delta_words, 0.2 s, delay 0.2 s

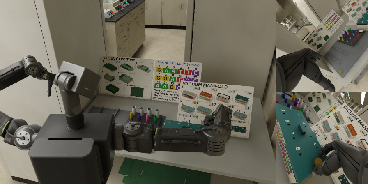R 353 876 1071, 0 100 1, -17 -1 99, 36, tips 12 13 104, 20 62 105, 6 61 105, -9 34 56, -18 33 50. L -448 607 1096, 0 100 0, -46 0 -89, 81, tips 13 10 103, 18 -89 104, 3 -90 105, -11 -90 102, -24 -88 86. Base. Camera 1780, -2 50 86, 100 4 0

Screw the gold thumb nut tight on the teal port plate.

R right 1 near 1 tipaway 0 open 2t500500500i500505500m500506500r500500499l501500499 L right 2 up 1 near 2 tipaway 0 B500500500
